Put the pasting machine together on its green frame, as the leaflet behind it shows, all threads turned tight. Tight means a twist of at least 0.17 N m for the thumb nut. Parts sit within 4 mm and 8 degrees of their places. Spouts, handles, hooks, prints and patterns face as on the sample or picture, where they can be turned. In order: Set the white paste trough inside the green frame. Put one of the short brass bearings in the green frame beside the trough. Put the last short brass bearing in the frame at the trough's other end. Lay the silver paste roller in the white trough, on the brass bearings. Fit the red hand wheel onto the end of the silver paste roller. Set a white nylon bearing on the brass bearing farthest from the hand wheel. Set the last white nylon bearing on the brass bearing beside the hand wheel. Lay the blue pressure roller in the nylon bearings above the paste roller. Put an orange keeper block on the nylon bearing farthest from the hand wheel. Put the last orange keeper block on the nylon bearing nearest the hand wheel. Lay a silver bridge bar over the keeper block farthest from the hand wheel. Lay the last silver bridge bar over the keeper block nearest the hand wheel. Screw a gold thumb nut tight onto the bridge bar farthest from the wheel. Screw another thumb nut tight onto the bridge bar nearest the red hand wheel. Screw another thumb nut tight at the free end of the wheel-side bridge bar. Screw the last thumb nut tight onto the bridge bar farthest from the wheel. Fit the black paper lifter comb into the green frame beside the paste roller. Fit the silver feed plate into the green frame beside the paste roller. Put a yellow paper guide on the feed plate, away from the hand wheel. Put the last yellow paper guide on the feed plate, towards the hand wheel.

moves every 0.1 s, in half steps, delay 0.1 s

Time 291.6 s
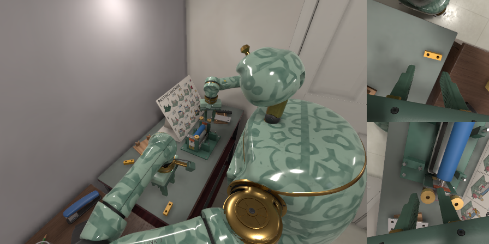C539 R536655440500600499400500490032e604605462 L485650331500600500460500408044e455605265

R501498499500430500500
R501498499500482500483
R501498499500542500500
R500500500500588500500
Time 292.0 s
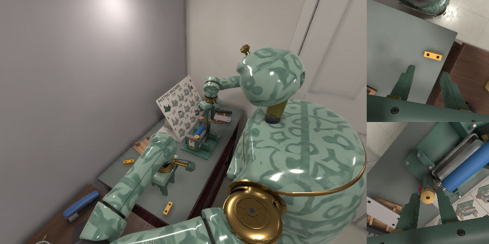C539 R536655440500600499410500456023e604605462 L485650331500600500460500408044e455605265

R500500500500608500500
R503500500500610500500
R503500500500610500492
R503500500500610500500
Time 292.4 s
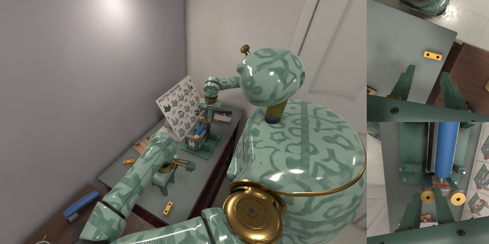C539 R536655440500600499405500532022e604606462 L484650331500600500460500408044e455605265

R503500500499610499500
R503500500499610499500e500498500
R504500499500612500500
R503500497500612500500
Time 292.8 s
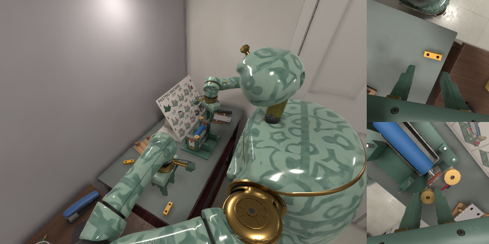C539 R536655440500600500459500591022e604607462 L485650331500600500460500408044e455605265

R503500497499610499500
R503500497497610500500
R503500497499610501500
R503500497499610501500
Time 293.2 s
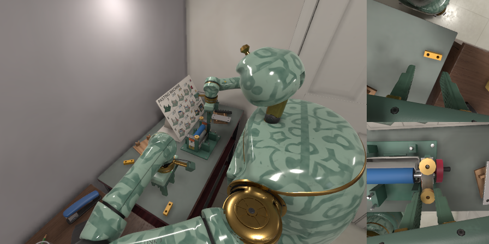C539 R536655440500600500540500592022e604608462 L484650331500600500460500408044e455605265

R503500497499610501500
R501500496499610501500
R501500496499610501500
R501500496499610501500
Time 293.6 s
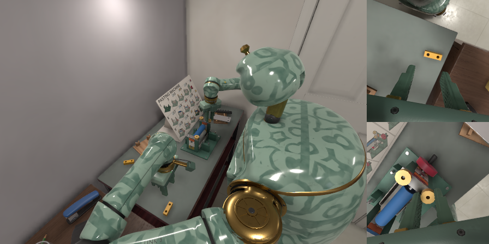C539 R536655440500600500594500533022e604610462 L485650331500600500460500408044e455605265

R501500496499610501500
R501498496499606501500
R501498496499582501500
R500498497499558501500
